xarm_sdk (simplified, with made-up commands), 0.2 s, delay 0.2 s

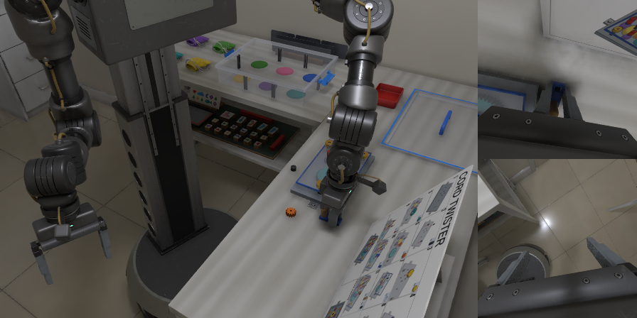R 333 -402 95, 23 -13 -97, -1 -99 13, 110. L 533 161 16, -1 0 -100, 34 -94 0, 21. Base. Camera 954 -413 789, -63 44 -64, 60 80 -4
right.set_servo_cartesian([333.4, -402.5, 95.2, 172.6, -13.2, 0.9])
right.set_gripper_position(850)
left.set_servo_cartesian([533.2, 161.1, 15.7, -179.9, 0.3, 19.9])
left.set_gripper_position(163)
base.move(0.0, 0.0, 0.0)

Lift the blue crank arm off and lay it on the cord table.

right.set_servo_cartesian([333.1, -402.3, 95.6, 172.7, -13.2, 0.9])
left.set_servo_cartesian([533.1, 161.1, 15.6, -179.9, 0.2, 19.9])
left.set_gripper_position(271)
